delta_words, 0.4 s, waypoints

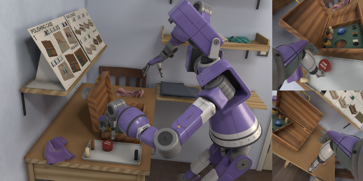R 144 594 1657, 0 100 0, -100 0 5, 96, tips 15 -12 123, 21 106 124, 4 106 125, -13 107 122. L -102 730 1141, 0 100 0, 56 0 -83, 76, tips 15 -1 124, 24 -92 125, 7 -92 125, -10 -41 66. Base. Camera 826, 2 39 92, 100 -5 0

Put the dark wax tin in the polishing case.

R right 0 L left 1 down 58 near 1 tipaway 0 open 1t500500500i500501500m500501500r500500499 B500500500
